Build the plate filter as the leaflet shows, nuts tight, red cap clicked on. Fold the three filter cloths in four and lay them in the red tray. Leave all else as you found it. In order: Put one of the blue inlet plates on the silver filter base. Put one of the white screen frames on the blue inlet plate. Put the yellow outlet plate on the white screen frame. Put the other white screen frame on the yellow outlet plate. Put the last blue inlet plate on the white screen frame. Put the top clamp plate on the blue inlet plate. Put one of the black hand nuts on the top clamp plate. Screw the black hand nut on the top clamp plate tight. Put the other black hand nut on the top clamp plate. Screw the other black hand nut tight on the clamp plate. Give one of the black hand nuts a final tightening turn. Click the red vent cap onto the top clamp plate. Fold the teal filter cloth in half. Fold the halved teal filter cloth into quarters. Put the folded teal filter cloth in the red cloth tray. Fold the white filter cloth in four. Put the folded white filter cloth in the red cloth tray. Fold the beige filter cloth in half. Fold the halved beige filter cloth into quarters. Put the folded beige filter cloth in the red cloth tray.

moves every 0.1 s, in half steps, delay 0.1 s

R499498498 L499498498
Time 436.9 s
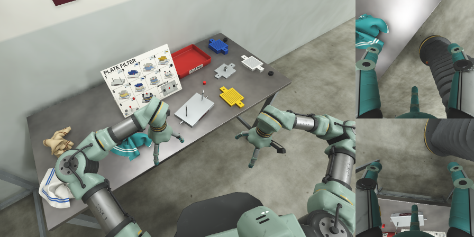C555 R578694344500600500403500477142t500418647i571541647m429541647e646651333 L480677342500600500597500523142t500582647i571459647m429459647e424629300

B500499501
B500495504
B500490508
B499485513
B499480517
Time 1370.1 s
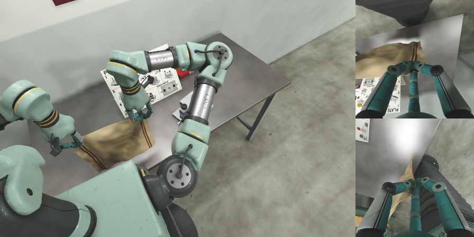C555 R463643355500600500546500411001t500492645i509504646m495505646e528597373 L408643327500600500437500422000t500505647i505497647m491492646e346611310

hold
hold
hold
Rm527476468
hold
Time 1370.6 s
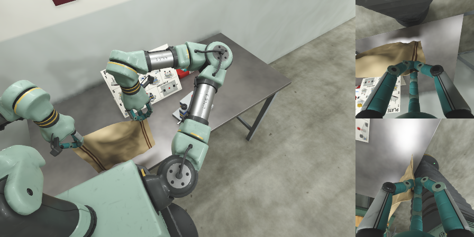C555 R462643355500600500546500411001t500492645i509502646m504507643e528597373 L408643327500600500437500422000t500505647i505497647m491492646e346611310

hold
hold
hold
hold
hold
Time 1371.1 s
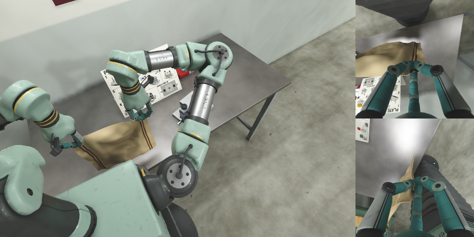C555 R463643355500600500546500411002t500492645i510501646m504507643e528597373 L408643327500600500437500422000t500505647i505497647m491492646e346611310

hold
hold
hold
hold
hold
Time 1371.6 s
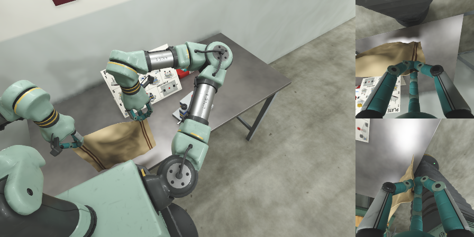C555 R463643355500600500546500411002t500492645i510501646m504507643e528597373 L408643327500600500437500422000t500505647i505497647m491492646e346611310

hold
hold
hold
hold
hold
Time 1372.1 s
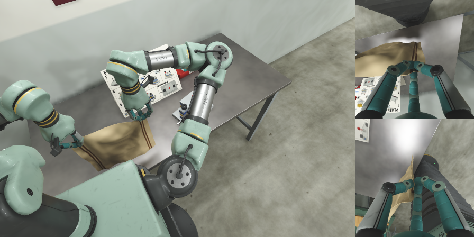C555 R462643355500600500546500411002t500492645i510501646m504507643e528597373 L408643327500600500437500422000t500505647i505497647m491492646e346611310

B493501505
B479503516
B463505527
B455507533
B456507531
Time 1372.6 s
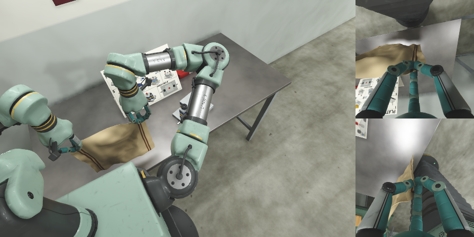C555 R461643351500600499549499413002t500492645i510501646m504507643e526596369 L407643320500600499440500420000t500505647i505497647m491492646e346611299

B467505523
hold
hold
hold
hold
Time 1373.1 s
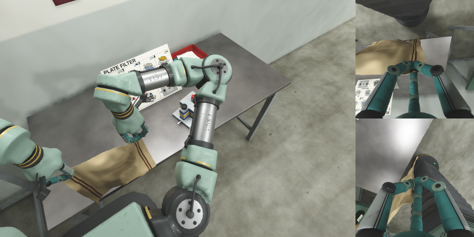C555 R460642335500600500555500416002t500492645i510501646m504507642e523597361 L409642301500600501445501416000t500505647i505497647m491492646e348611279

hold
hold
hold
hold
hold
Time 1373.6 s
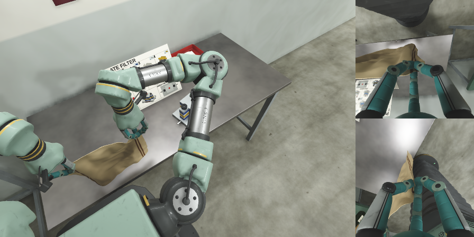C555 R460642335500600501555500416002t500492645i510501646m504507642e524596361 L409642301500600501445501416000t500505647i505497647m491492646e348611280

hold
hold
hold
hold
R501496491 L501496491
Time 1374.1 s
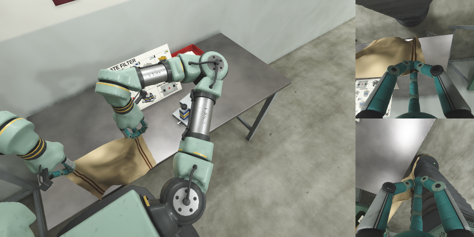C555 R460643337500600500555500416002t500492645i510501646m504507642e523597361 L408643303500600500445500416000t500505647i505497647m491492646e348611280

hold
hold
hold
R502498495 L502500495
R506498487 L506500487500498500500
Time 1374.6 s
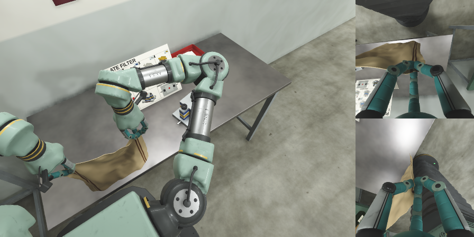C555 R460643336500600500555500416002t500492645i510501646m504507642e523597361 L408643303500600500445500416000t500505647i505497647m491492646e348611280

R513500478 L510502477500496500500
R515504473 L514504469500494500500
R520508467 L517508466500494500500
R519510465 L518512463500494500500
R521514464 L518516463500494500500
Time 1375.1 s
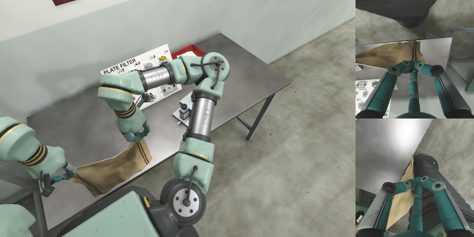C555 R462644332500600500555500416002t500492645i510501646m504507642e525598361 L410644299500600500448500415000t500505647i505497647m491492646e350613281

R519518465 L518520463500494500500
R516522468 L518520468500494500500
R515520473 L515520471
R511516479 L510516477500496500500
R509512484 L506514483
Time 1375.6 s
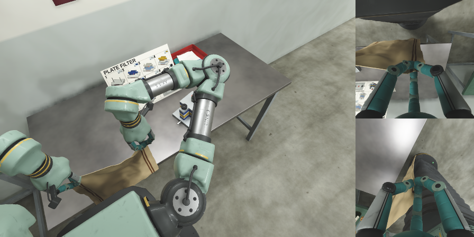C555 R466648327500600500555500416002t500492645i510501646m504507642e525600362 L414648293500600500451500413000t500505647i505497647m491492646e353621285

R504508488
L502504493
hold
hold
hold
